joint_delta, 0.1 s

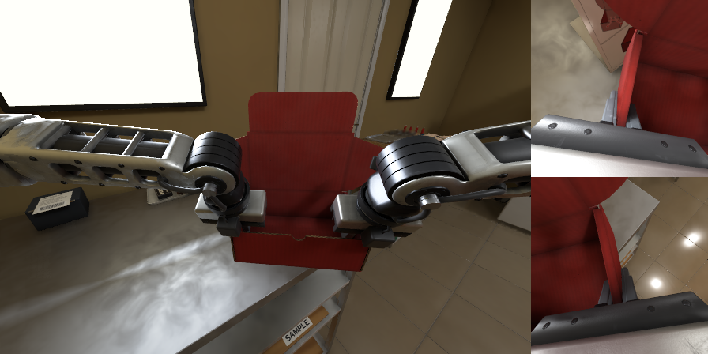R joints 135 48 -121 133 -94 73 89, 400 -183 993, 45 -7 -89, -13 -99 0, 9. L joints 112 27 -98 117 -99 79 84, 431 40 991, 45 -7 -89, -13 -99 1, 9. Torso joints 351. Base. Camera 132 -2 1256, 90 -2 -43, -3 -100 0

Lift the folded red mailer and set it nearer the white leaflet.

R468438510488483480542491 L493552486543480499508491 B500500500
